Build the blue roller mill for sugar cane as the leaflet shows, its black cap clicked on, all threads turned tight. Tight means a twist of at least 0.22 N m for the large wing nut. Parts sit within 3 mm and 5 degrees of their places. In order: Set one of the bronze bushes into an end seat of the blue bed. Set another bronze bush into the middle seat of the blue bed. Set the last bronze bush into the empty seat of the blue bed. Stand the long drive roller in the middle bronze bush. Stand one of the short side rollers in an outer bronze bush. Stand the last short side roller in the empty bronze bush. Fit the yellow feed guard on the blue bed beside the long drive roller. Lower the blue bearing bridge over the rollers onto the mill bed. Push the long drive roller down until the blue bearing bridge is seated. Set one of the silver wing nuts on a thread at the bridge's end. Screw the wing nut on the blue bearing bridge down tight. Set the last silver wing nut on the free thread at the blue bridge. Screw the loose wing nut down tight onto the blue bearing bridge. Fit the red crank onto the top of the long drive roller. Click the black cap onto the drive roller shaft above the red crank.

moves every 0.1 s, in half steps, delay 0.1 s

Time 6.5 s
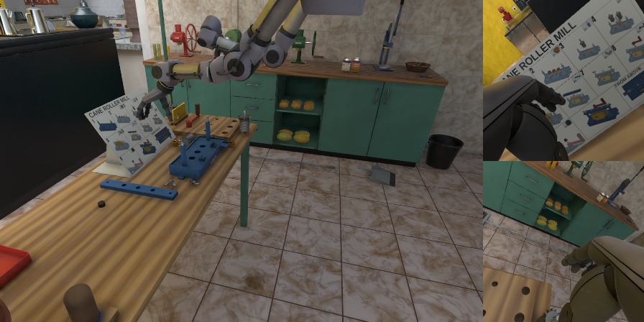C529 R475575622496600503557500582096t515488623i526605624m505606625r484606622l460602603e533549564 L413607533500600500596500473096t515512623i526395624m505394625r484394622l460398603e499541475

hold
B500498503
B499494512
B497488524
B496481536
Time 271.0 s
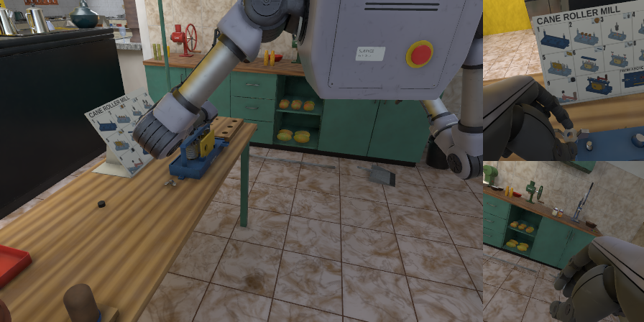C529 R649582524486592538542471586014t515532624i522561625m505561625r489540566l473538560e648589415 L437615505508590543600493496007t514470624i522441625m505455564r488458557l472461552e453568401

L501502503501500498500
L503504507
L504504509501500498500
L505504510501500498500
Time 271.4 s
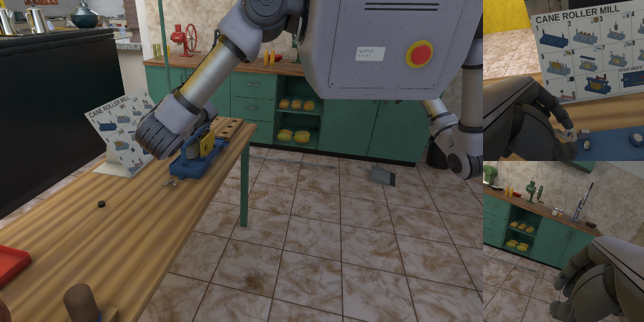C529 R649582524486592538542471586014t515532624i522561625m505561625r489540566l473538560e648589415 L437615507509590543600492496007t514470624i522441625m505455564r488458557l472461552e454570402

L505504508501500498500
L505502508503500499500
L505502508503500499500t503492498l500499500
L502504508501500498500
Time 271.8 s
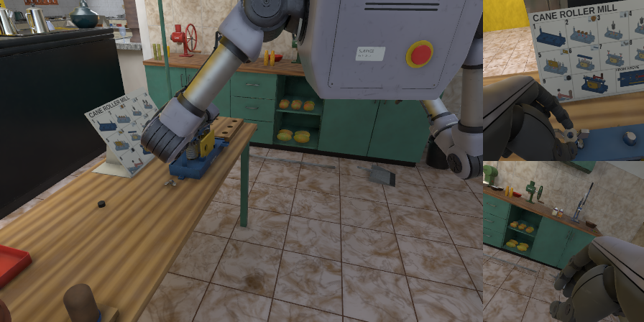C529 R649582524486592538542471586014t515532624i522561625m505561625r489540566l473538560e648589415 L439616509510589545599491496007t515470624i522441625m505455564r488458557l472460552e456572403

L502504508501500498500
L505504508501500498500
L505504508502500497500
L505504508
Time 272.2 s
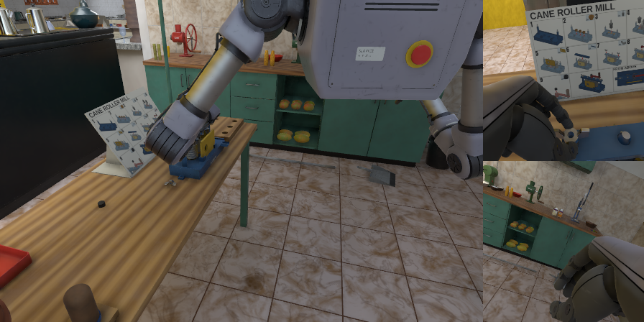C529 R649582524486592538542471586014t515532624i522561625m505561625r489540566l473538560e648589415 L439617510512588546599489496007t515470624i522440625m505455564r488458557l472460552e458573405

hold
hold
L500504500
L498508499
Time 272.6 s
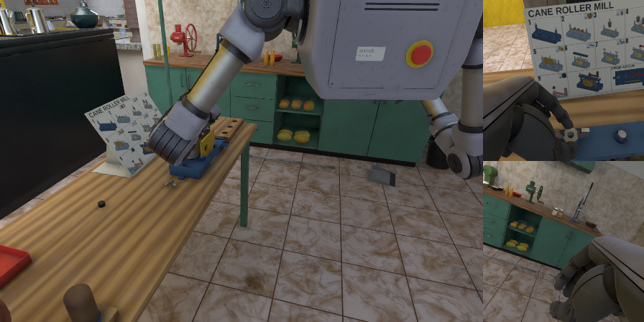C529 R649582524486592538542471586014t515532624i522561625m505561625r489540566l473538560e648589415 L440618511512588546599489496007t515470624i522440625m505455564r488458557l472460552e459574405

L500510500
L500510500
L500510500
L500510500
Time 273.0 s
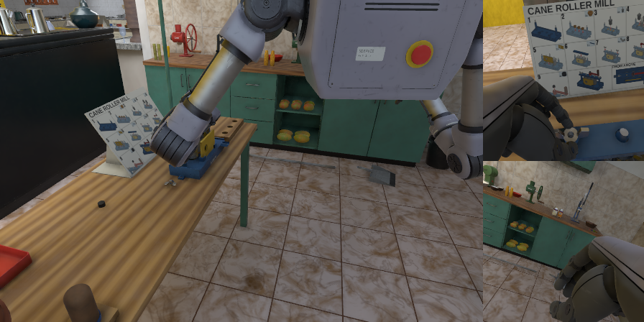C529 R649582524486592538542471586014t515532624i522561625m505561625r489540566l473538560e648589415 L439619511512588546599489496007t515470624i522440625m505455564r488458557l472460552e460575405

L500510500
L500510500
hold
Lt501492498i499508497
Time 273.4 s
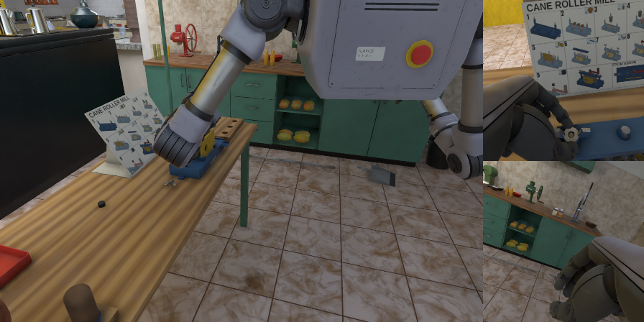C529 R649582524486592538542471586014t515532624i522561625m505561625r489540566l473538560e648589415 L439621511512588546599489496007t516470624i522440625m505455564r488458557l472460552e462576405

Li499507498m500500499r500499500
hold
Lt501493498
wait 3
Lt500496499i499504499
L501500498t500499500i500501500
Lt500501500i500499500
hold
L500500500t500501500i500499500
Lt500502500i500499500
Lt500505500i500496500
Lt500508500i501491499m500501505r500502504l500502503
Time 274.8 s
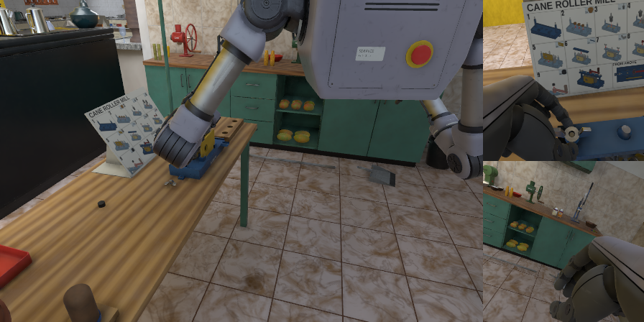C529 R649582524486592538542471586014t515532624i522561625m505561625r489540566l473538560e648589415 L439621511512588546599489496010t515472624i522438626m505455563r488457557l472460552e461576405

Lt500511501i501488500m500500506r500503506l501502505
Lt500512500i501487500m500500507r500503507l501502506
Lt500511500i501489500m500500506r500501505
Lt500506500m500501505r500500504l500500503
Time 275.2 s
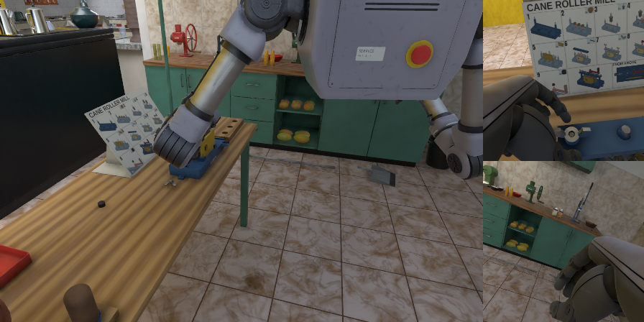C529 R649582524486592538542471586014t515532624i522561625m505561625r489540566l473538560e648589415 L440621511512588546599489496029t515484624i523424626m505456570r489460563l473462557e461576405

Ll500500502
hold
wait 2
L500500500501504503500
L500498500497514508500
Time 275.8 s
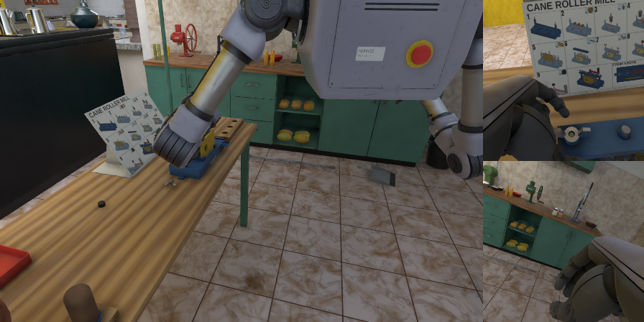C529 R649582524486592538542471586014t515532624i522561625m505561625r489540566l473538560e648589415 L440621511512588546599489496035t515488624i524419625m505457574r489460566l473462560e461576405

L499498502494522513500
L501496503492530516500
L501496503492532516500
L501496503492534516500
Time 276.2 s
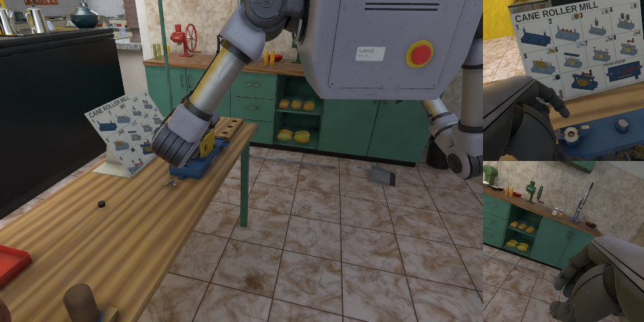C529 R649582524486592538542471586014t515532624i522561625m505561625r489540566l473538560e648589415 L440620511511591539597499476035t515488624i524419625m505457574r489460566l473462560e460574403

L501496503492534516500
L502498501492534516500
L502498501491534518500
L501498503492534516500
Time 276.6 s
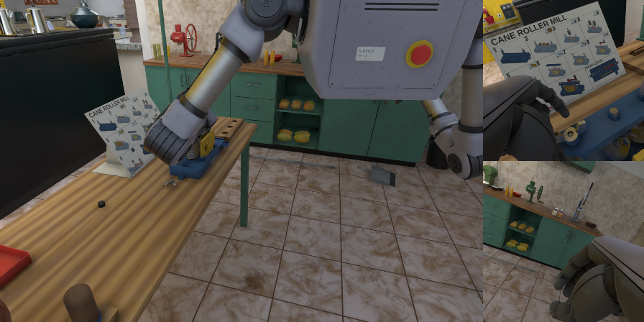C529 R649582524486592538542471586014t515532624i522561625m505561625r489540566l473538560e648589415 L440620511509594532589507456035t515488624i524419625m505457574r489460566l473462560e457571402

L502496504492534516500
L501496503492534516500
L502496501492532516500
L501496503492532516500
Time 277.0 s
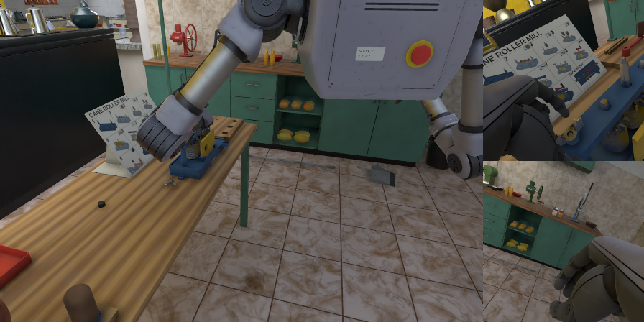C529 R649582524486592538542471586014t515532624i522561625m505561625r489540566l473538560e648589415 L440619511504597524575513435035t515488624i524419625m505457574r489460566l473462560e453568401

L502498504491534518500
L502498501491534518500
L502498501491532518500
L499496502490530520500
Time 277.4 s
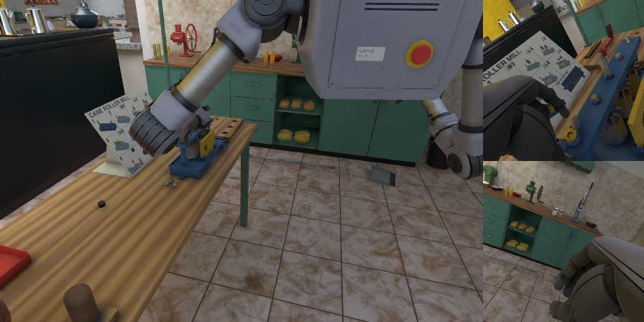C529 R649582524486592538542471586014t515532624i522561625m505561625r489540566l473538560e648589415 L440619511496598518555517418035t515488624i524419625m505457574r489460566l473462560e450565401

L498496503489530521500
L496496502488528523500
L494496501486526522500
L494496501485526524500
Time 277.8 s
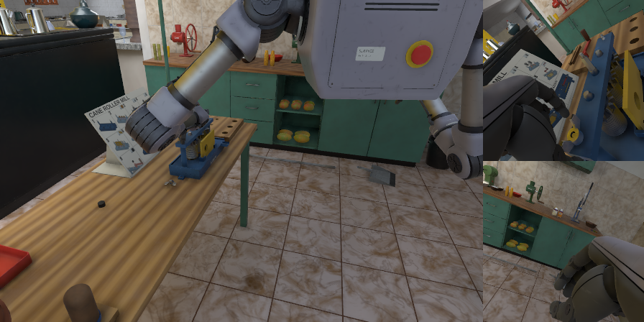C529 R649582524486592538542471586014t515532624i522561625m505561625r489540566l473538560e648589415 L439618512484598511534516407035t515488624i524419625m505457574r489460566l473462560e449564402

L494498501488524523500
L497498498490520520500
L498500492491514514500
L498504480496508507500
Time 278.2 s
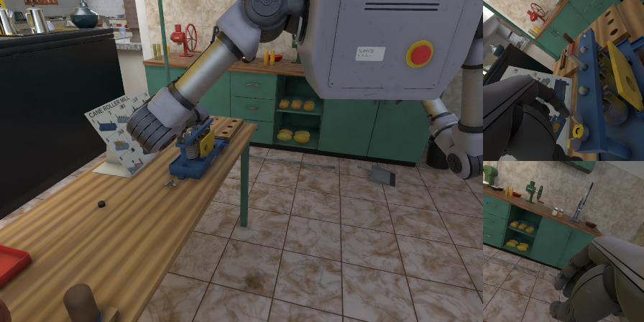C529 R649582524486592538542471586014t515532624i522561625m505561625r489540566l473538560e648589415 L437618511471595506516511402035t515488624i524419625m505457574r489460566l473462560e449565403

L507506478
L522504488
L536502499
L542500493
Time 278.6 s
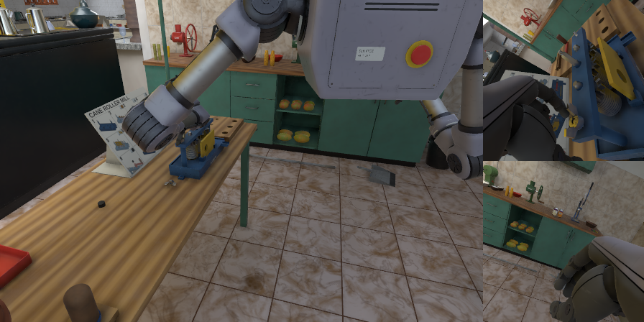C529 R649582523486592538542471586014t515532624i522561625m505561625r489540566l473538560e648589415 L439618508469595506514511402035t515488624i524419625m505457574r489460566l473462560e451566400

L535500475
L520502458
L500502455i500503500
L482502458
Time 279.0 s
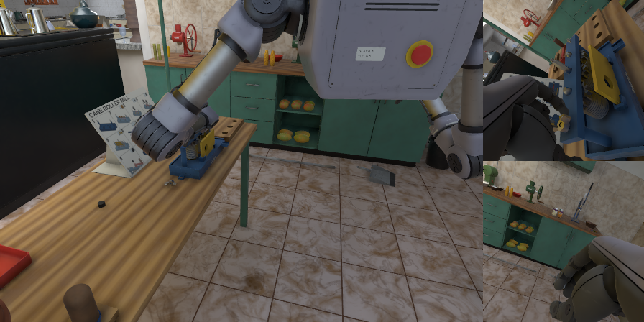C529 R649582524486592538542471586014t515532624i522561625m505561625r489540566l473538560e648589415 L445618502469595506514511402036t515488624i524417625m505457574r489460566l473462560e451563394

L467502470498500499500i500505501
L457502485
L455500504i500504500
L460500522i500503500
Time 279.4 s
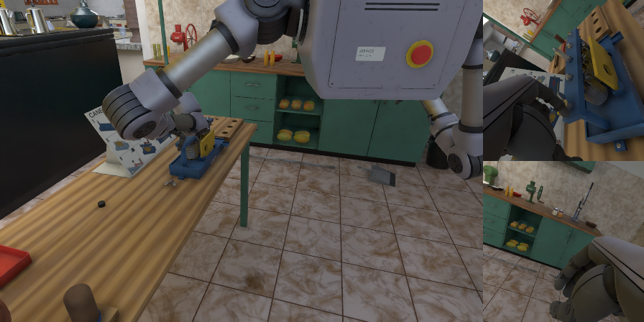C529 R649582523486592538541471586014t515532624i522561625m505561625r489540566l473538560e648589414 L439619498469595506513510401034t515488624i523421626m505457574r489460566l473462560e439548395

L469500537i500501500
L490500546i500499500
L509500546i500496500
L527500536
